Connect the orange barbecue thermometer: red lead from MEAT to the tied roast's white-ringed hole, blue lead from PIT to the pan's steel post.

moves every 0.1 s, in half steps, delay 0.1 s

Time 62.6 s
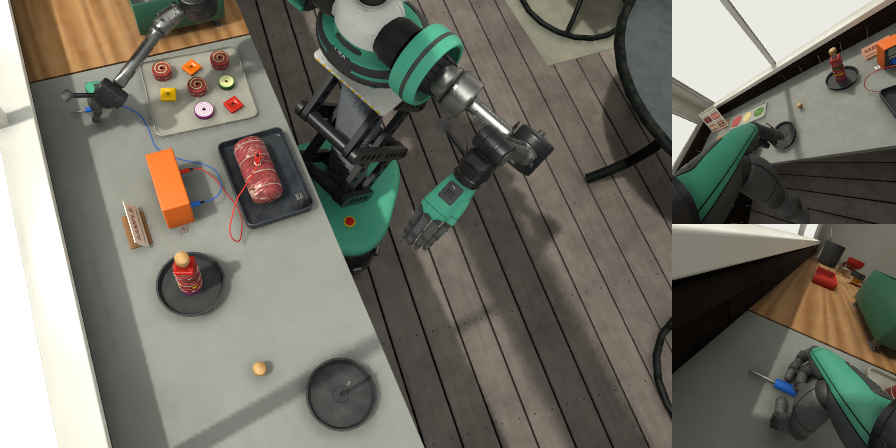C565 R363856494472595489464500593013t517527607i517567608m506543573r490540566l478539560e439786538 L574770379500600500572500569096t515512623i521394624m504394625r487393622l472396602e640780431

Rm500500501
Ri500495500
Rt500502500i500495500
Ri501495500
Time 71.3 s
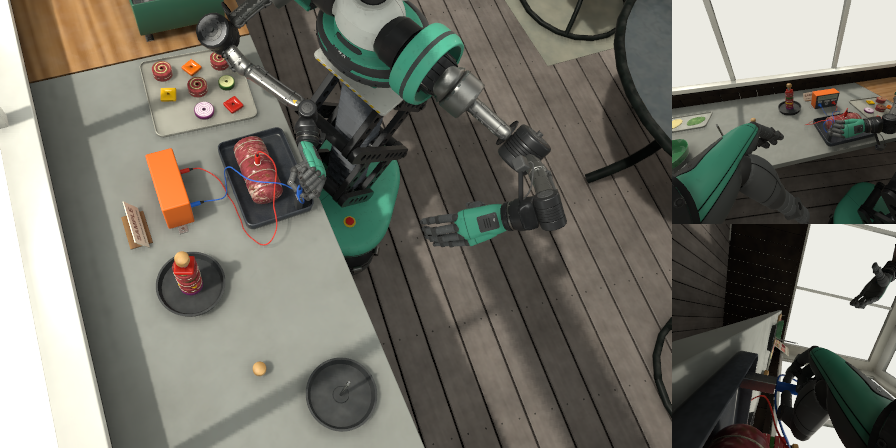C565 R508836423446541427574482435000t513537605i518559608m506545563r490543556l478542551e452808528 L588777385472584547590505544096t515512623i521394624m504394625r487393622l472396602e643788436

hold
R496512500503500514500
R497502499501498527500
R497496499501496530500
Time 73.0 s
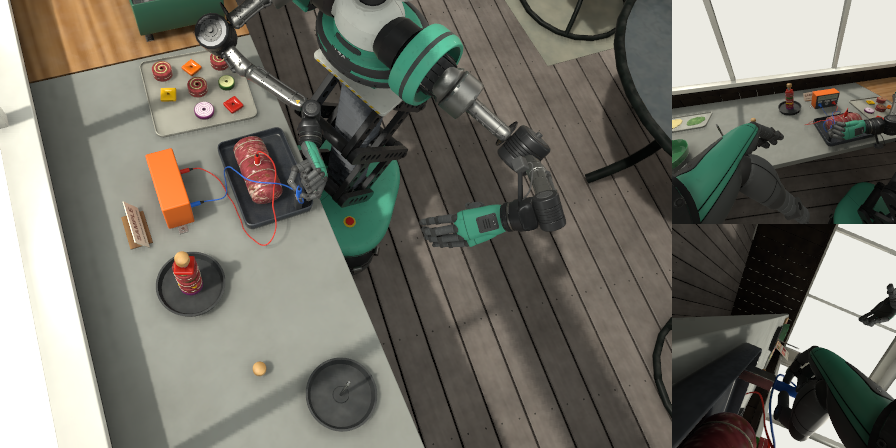C565 R508834423441531425578497437004t517534606i518560608m506545563r490543556l478542551e451804525 L588777385472584547590505544096t515512623i521394624m504394625r487393622l472396602e643788436

Rt500493501i499506499m500499504r500498503l500499503
Rt500492502i499507499m500498507r500499503
Rt500496500i499504500m500498507r500498507l501498506
Rt501500500m500499507
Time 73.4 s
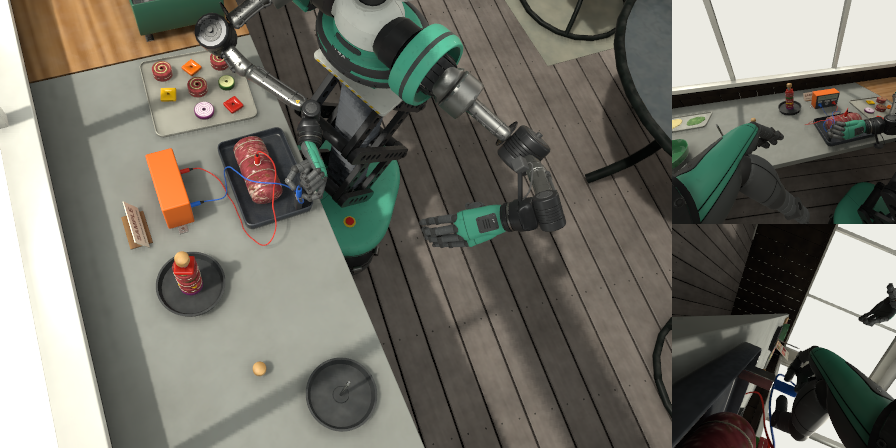C565 R508834423441531426578497437013t517527607i517566607m506544568r490542559l478541553e451804524 L588777385472584547590505544096t515512623i521394624m504394625r487393622l472396602e643788436

R502498503m500500505r500500504l500500503
R504496507r500500502l500500502
R511488515i500499500r500500502l500500502
R518480524l501499502
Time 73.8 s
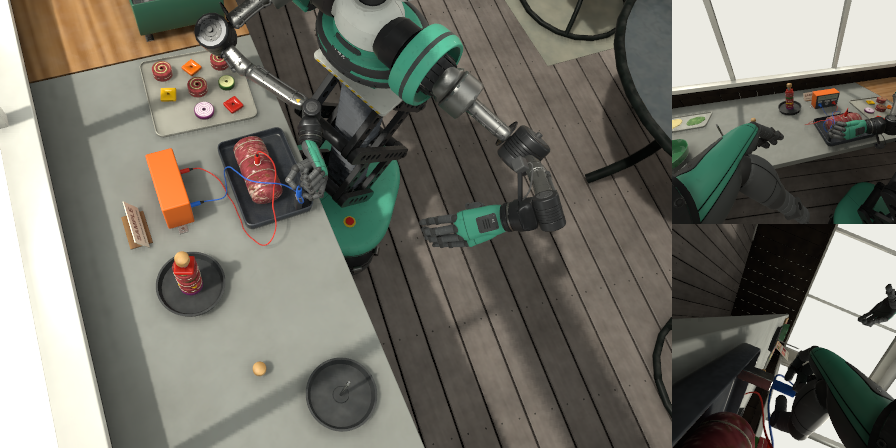C565 R509834424441531426578497437012t518528607i517566607m506543573r490541564l478540558e451804525 L588777385472584547590505544096t515512623i521394624m504394625r487393622l472396602e643788436

R525470532
R528466537501502497500r500499501
R523464533504508491500
R513464523507518484500
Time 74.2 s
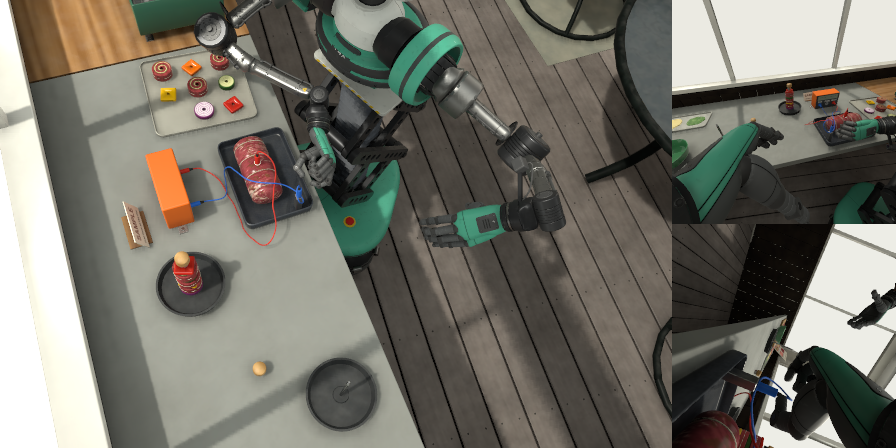C565 R514827431441532426577496436011t518528607i517566608m506543574r490540566l479539559e451804525 L588777385472584547590505544096t515512623i521394624m504394625r487393622l472396602e643788436

R500468512513526474500e516504480
R485474502517534465500e520506478
R475480493520540459500
R470486492521544456500
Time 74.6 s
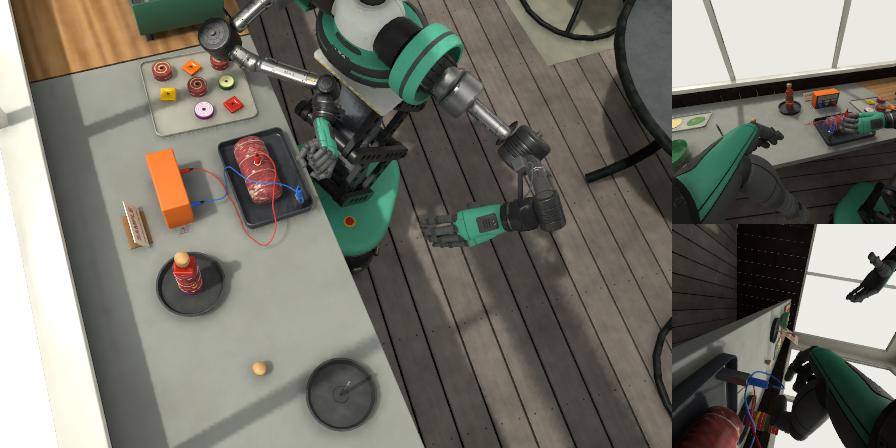C565 R512822433436552443561489421011t518528607i517566608m506543574r490540566l479539559e454805521 L588777385472584547590505544096t515512623i521394624m504394625r487393622l472396602e643788436

R469492490522544453500
R468500488522544453500
R468510488521544456500
R469520490521544456500
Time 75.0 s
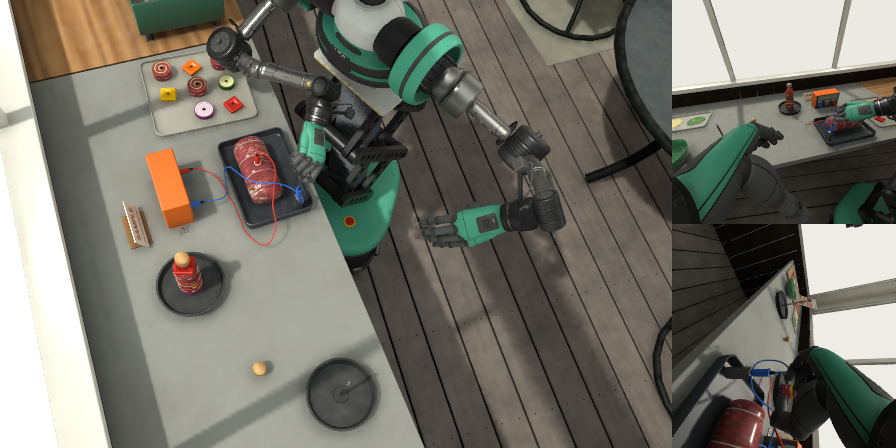C565 R506822432445579474528489405011t518528607i517566608m506543574r490540566l479539559e460810517 L588777385472584547590505544096t515512623i521394624m504394625r487393622l472396602e643788436

R473526492520538461500
R478528494515530469500
R485526494509522479500
R491520496505512488500
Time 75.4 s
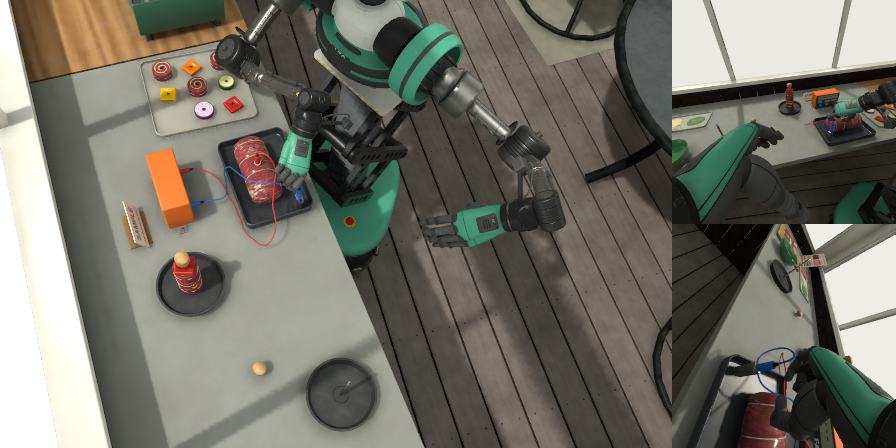C565 R501829431464593497501498400011t518528607i517566608m506543574r490540566l479539559e465814516 L588777385472584547590505544096t515512623i521394624m504394625r487393622l472396602e643788436

R495512498502506495500
R498504501502502499500
hold
hold
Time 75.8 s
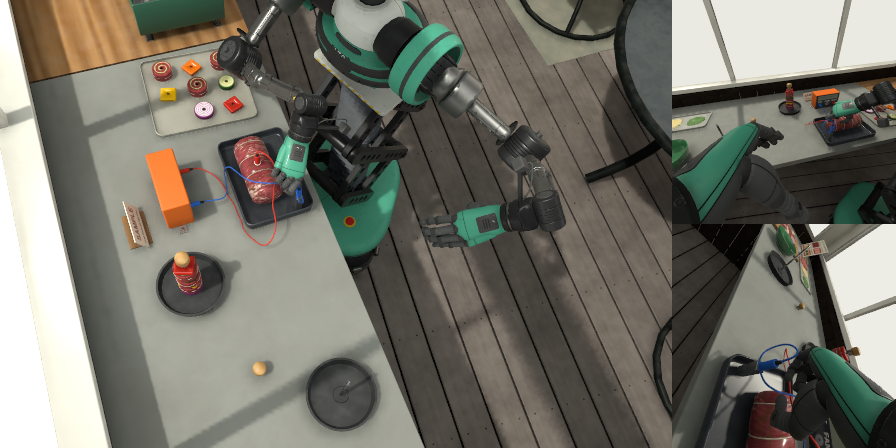C565 R501831431467595501497500400011t518528607i517566608m506543574r490540566l479539559e467816516 L588777385472584547590505544096t515512623i521394624m504394625r487393622l472396602e643788436

hold
R497504499
R497508499
R496516500
R494520501
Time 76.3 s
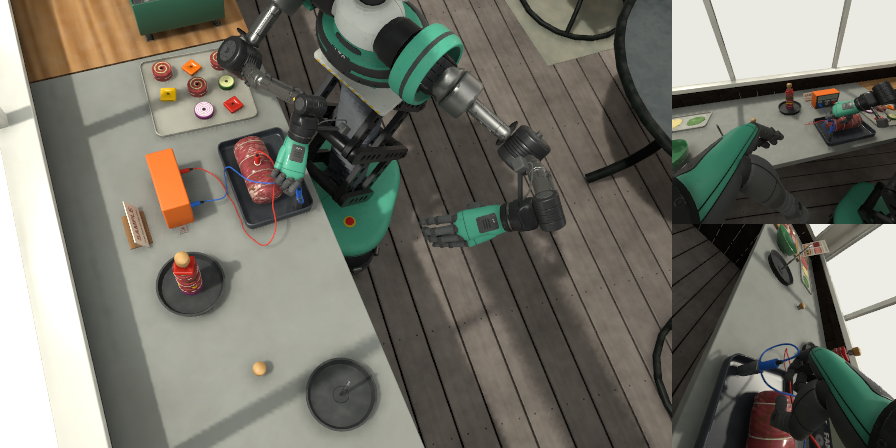C565 R500832431467594501497500400011t518528607i517566608m506543574r490540566l479539559e466816516 L588777385472584547590505544096t515512623i521394624m504394625r487393622l472396602e643788436

R493522499
R493520499e491502509
R495518498
R496512500
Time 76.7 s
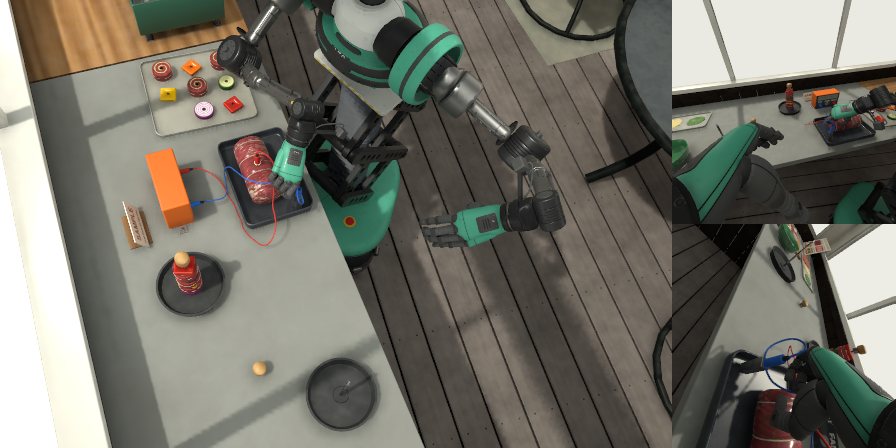C565 R499836431467594501497500400011t518528607i517566608m506543574r490540566l479539559e466817518 L588777385472584547590505544096t515512623i521394624m504394625r487393622l472396602e643788436

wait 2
R500500500
hold
Rt500503500i500498500
Rt500505500i501495501
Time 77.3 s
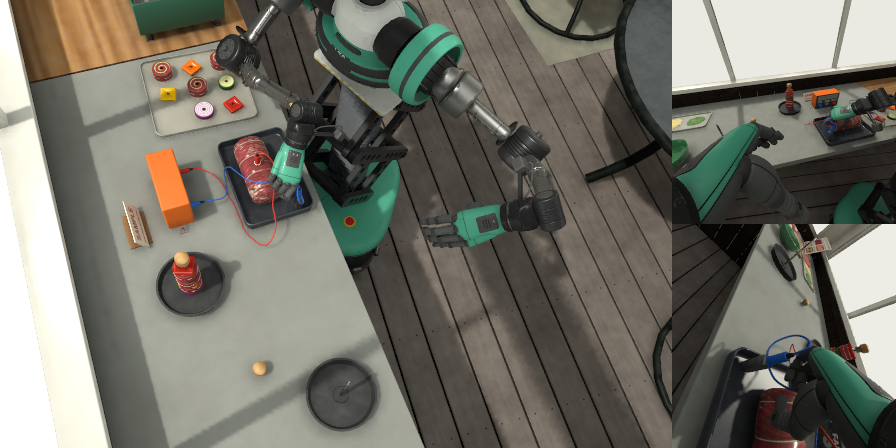C565 R499838431467594501497500400011t518528607i517566608m506543574r490540566l479539559e465817519 L588777385472584547590505544096t515512623i521394624m504394625r487393622l472396602e643788436

Ri501495500
Ri501495500
Ri501495500
Rt500501500i500495500m500500501
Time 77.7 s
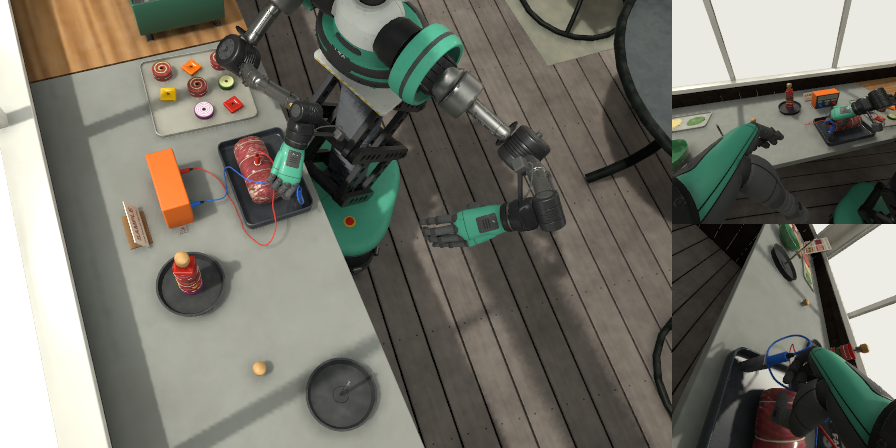C565 R499838431467594501497500400004t518533607i518561608m506543574r490540566l479539559e465817519 L588777385472584547590505544096t515512623i521394624m504394625r487393622l472396602e643788436

Rt500502500i500495500
Rt500503500i500495500
Rt500503500i501495500
Rt500503499i501495499
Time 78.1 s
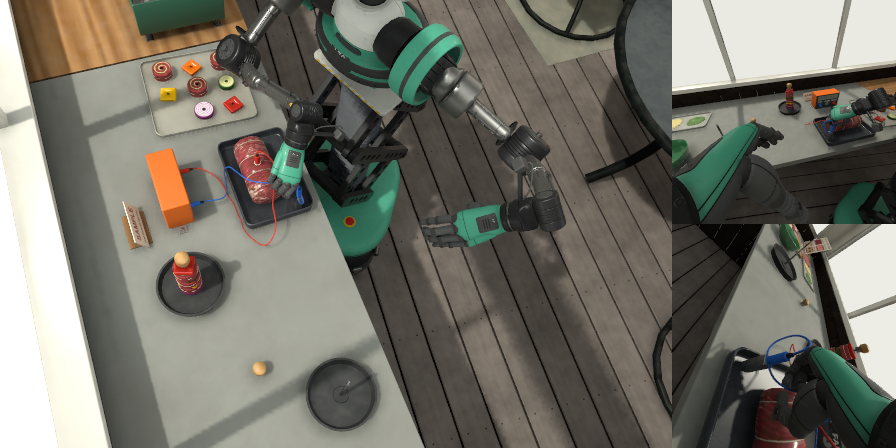C565 R499838431467594501497500400000t518535607i519555608m506543574r490540566l479539559e465817519 L588777385472584547590505544096t515512623i521394624m504394625r487393622l472396602e643788436

Rt500503500i501495499
Rt500503499i501495498
Rt500504499
Rt500501499i500498499
Rt500504497i500496497m500500499r500500499l500500499
Rt500506497i500494496m500500497r500500497l500500498
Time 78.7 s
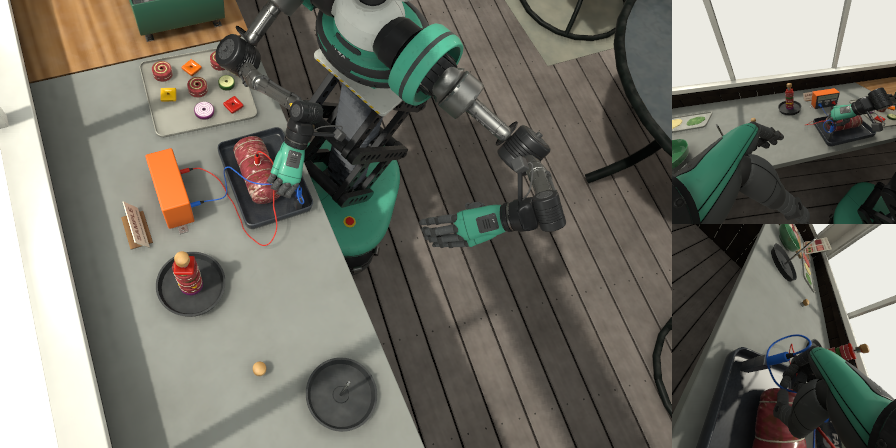C565 R499838431467594501497500400000t518537607i520552609m506543574r490540566l479539559e465817519 L588777385472584547590505544096t515512623i521394624m504394625r487393622l472396602e643788436

Rt500508496i501493495l501500497
R500498504m500500497r500500497
R499498507m500500497r500500497l501501497
R498500513m500500497r500500497
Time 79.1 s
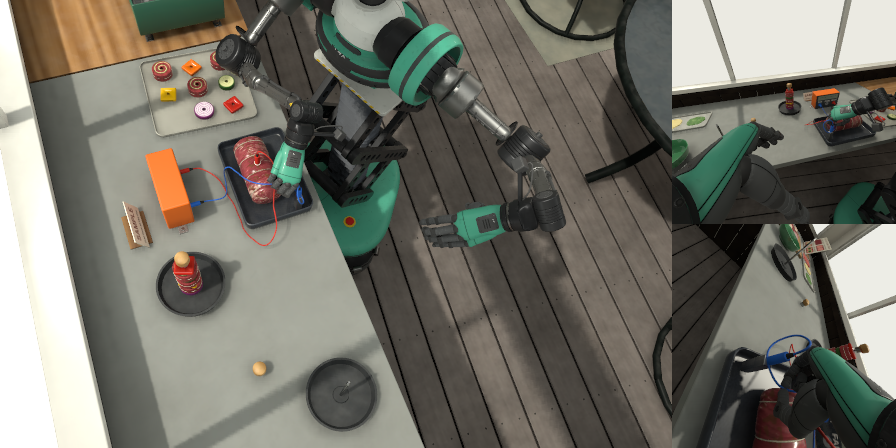C565 R499838431467594501497500400000t518537607i519551608m506543572r490540563l479539557e465817519 L588777385472584547590505544096t515512623i521394624m504394625r487393622l472396602e643788436

R497500520m500500497r500500497l500500498
R497500527m500500497r500500497l500500498
R499500531m500500497l500500498
R508500530m500500497r500501498l500501498
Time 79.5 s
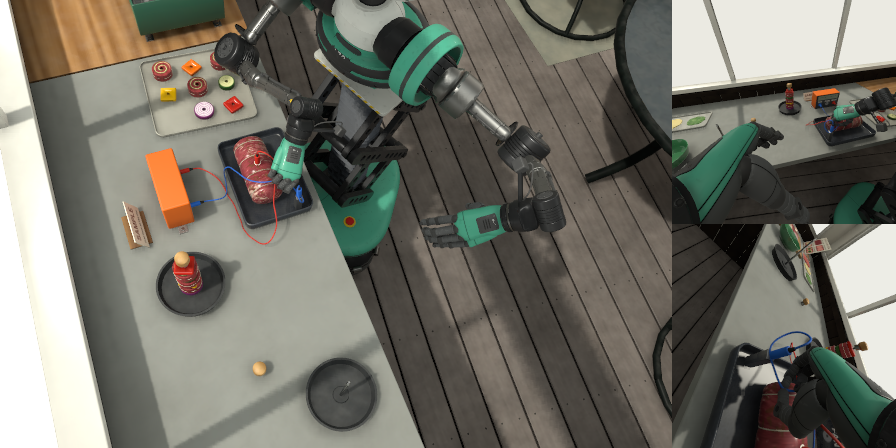C565 R499838434467594501497500400000t518537606i519552608m506543568r490540560l479539554e464818521 L588777385472584547590505544096t515512623i521394624m504394625r487393622l472396602e643788436

R515502531m500500497r500501498
R523506528l500501499
R531508526m500501498r500501499l500501499
R538510518
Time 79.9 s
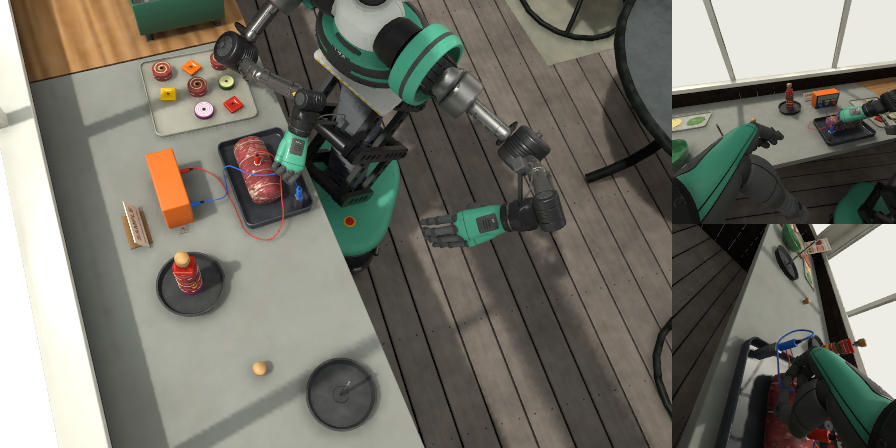C565 R501838440467594501497500400000t518537606i519552608m506543564r490541557l479540552e464820524 L588777385472584547590505544096t515512623i521394624m504394625r487393622l472396602e643788436

R541510511r499501499l500501499
R543512503m500501499r499501499
R542512497
R540512489r500502499
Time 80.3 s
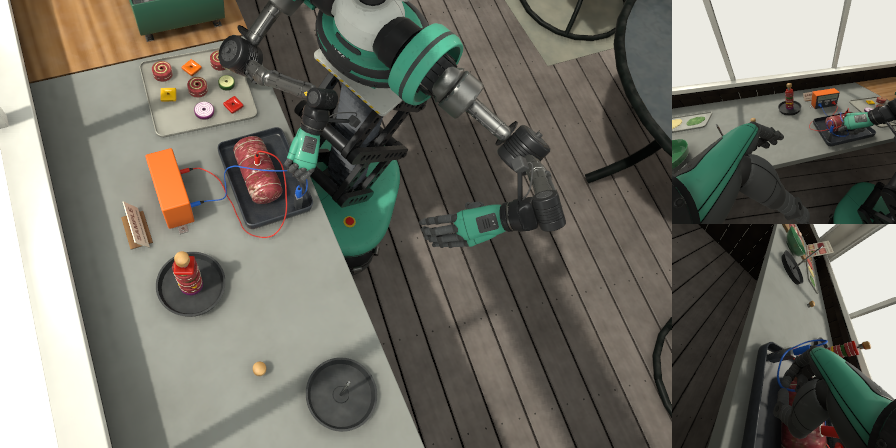C565 R509841443467594501497500400000t518537606i519551608m506545563r490542556l478542551e467822523 L588777385472584547590505544096t515512623i521394624m504394625r487393622l472396602e643788436

R536510482
R529510474
R526510469
R522508469
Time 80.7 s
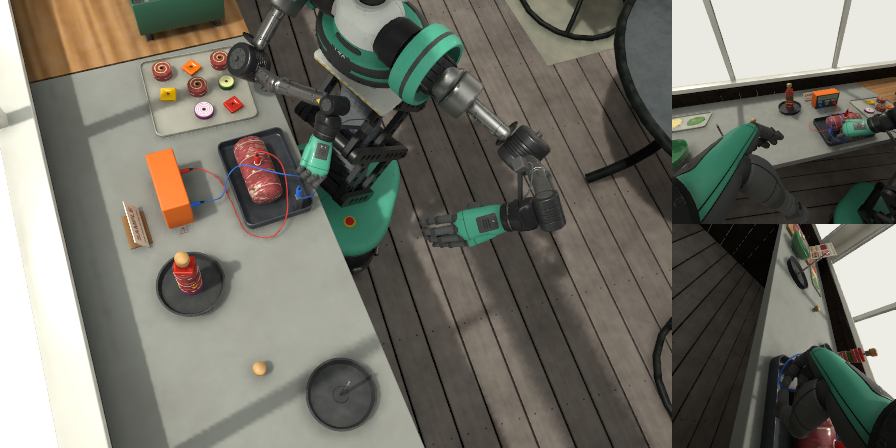C565 R517843440467594501497500400000t518537606i519551608m506545562r490543556l478542551e473823518 L588777385472584547590505544096t515512623i521394624m504394625r487393622l472396602e643788436

R518506474e513490479
R513502481e504486482
R507502487e499486487
R503500494e499492494
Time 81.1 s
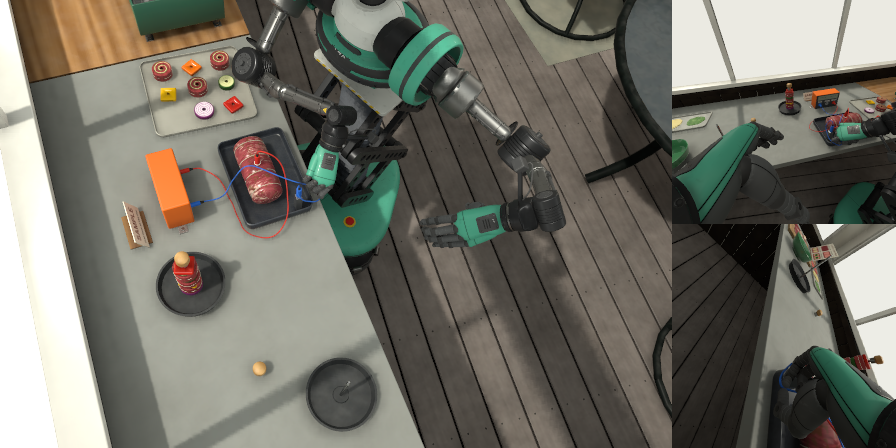C565 R521845434467594501497500400000t518537606i519551608m506545562r490543556l478542551e476821513 L588777385472584547590505544096t515512623i521394624m504394625r487393622l472396602e643788436

Re499496498
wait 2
Ri501493496
Rt500503498i500498498m500500502r500499502l500499501
Rt500496500i499508500m500498507r500498506l501499503
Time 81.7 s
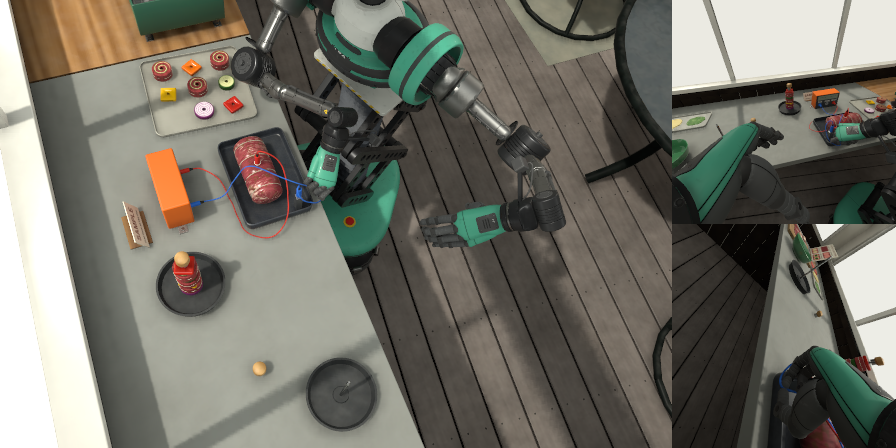C565 R521845433467594501497500400000t518537606i519551608m506545562r490543556l478542551e476820512 L588777385472584547590505544096t515512623i521394624m504394625r487393622l472396602e643788436

Rt499491500i498514500m500499510r500499506l501498507
Rt499489502i498515500m500499508r500498508l501499505
Ri499509500m500500505
Rt500497500l500500502
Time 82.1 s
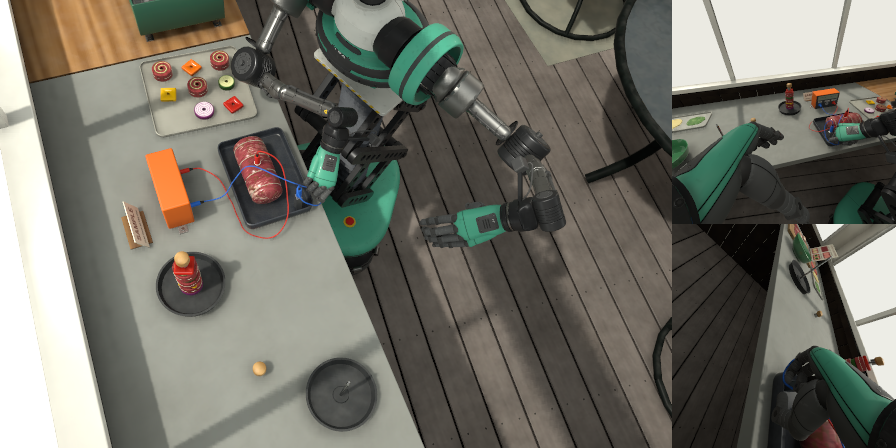C565 R521845433467594501497500400008t517530607i518564608m506544571r490541562l479540556e476820512 L588777385472584547590505544096t515512623i521394624m504394625r487393622l472396602e643788436

Rm500500502r500500502
Rr500500501l500500502
R503492501e497492495
R504484500e493484488
R507472501l500499501e488472479
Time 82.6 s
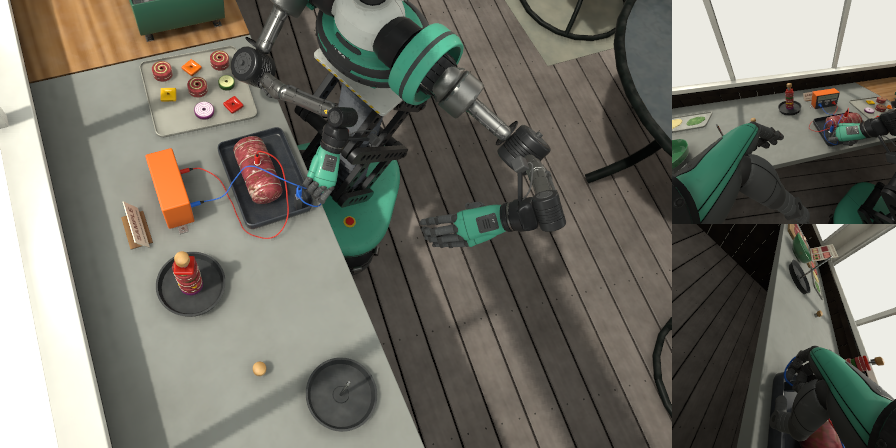C565 R521844433467594501497500400013t517527607i517567608m506543574r490540566l478540559e476819512 L588777385472584547590505544096t515512623i521394624m504394625r487393622l472396602e643788436

R507464501497496504500e484460475
R506460499495490512500e478454478
R502464499490482519500e484468488
R495474498486472528500e478478501
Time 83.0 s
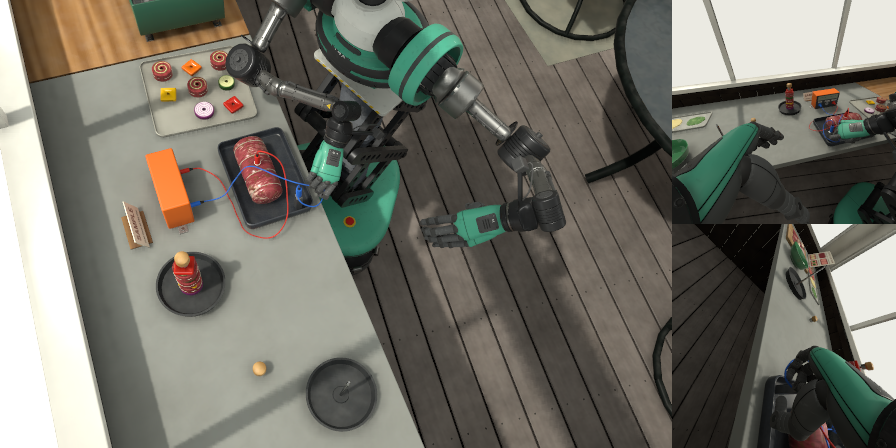C565 R523838433464593498500498400013t517527607i517567608m506543574r490540566l478539560e472812508 L588777385472584547590505544096t515512623i521394624m504394625r487393622l472396602e643788436

R487484498483464535500
R483490498481460540500
R481494499479458544500
R481496499479458544500
